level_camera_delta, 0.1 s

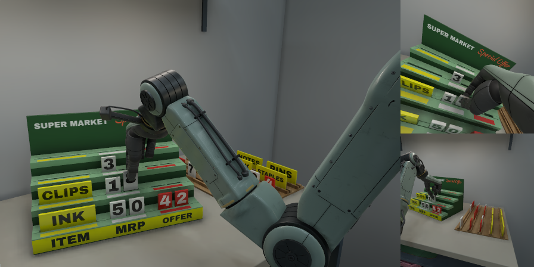R -155 296 714, -19 98 6, -24 -11 96, 0, tips 20 47 148, 23 66 150, 8 54 76, -14 52 68. Base. Camera 416, 1 27 96, 100 -3 0

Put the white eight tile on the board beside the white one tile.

R500506500t503514495i502485495m500500500r500500500 B500500500
